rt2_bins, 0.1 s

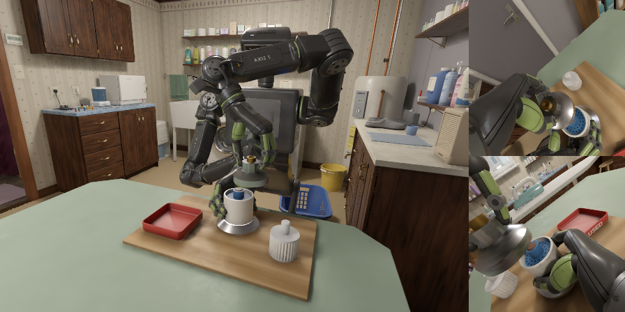R 508 75 53, 68 61 -41, 67 -74 0, 63, tips 15 9 124, 23 85 125, 7 87 126, -10 43 56, -22 42 51. L 500 101 175, 1 1 -100, -10 -99 -1, 34, tips 16 -21 124, 24 -70 126, 6 -70 125, -10 -43 56, -22 -42 51. Base. Camera 1017 256 355, -89 -34 -29, -36 93 2

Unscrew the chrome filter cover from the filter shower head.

0 128 128 128 128 128 128 128 128 128 128 128 128 128 128 128 128 128 128 128 128 128 128 126 135 127 128 128 102 204 128 128 128 128 128 128 128 128 128 128 128 128 128 128 128 128 128 128
